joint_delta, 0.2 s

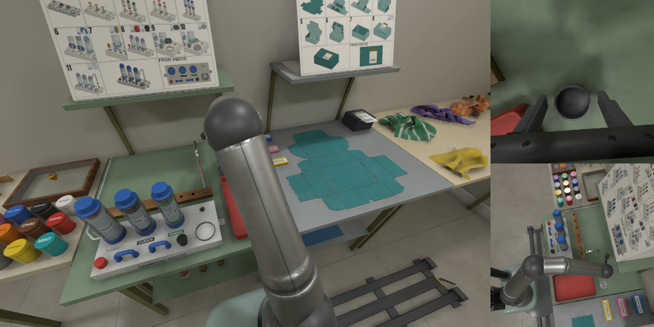R joints -20 35 -25 94 30 54 -89, 602 59 30, 6 16 -99, 94 -33 0, 72. Torso joints 446. Base. Camera 12 127 602, 70 -20 -69, -28 -96 0

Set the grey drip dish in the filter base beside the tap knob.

R502505504504503490497500 B500500500
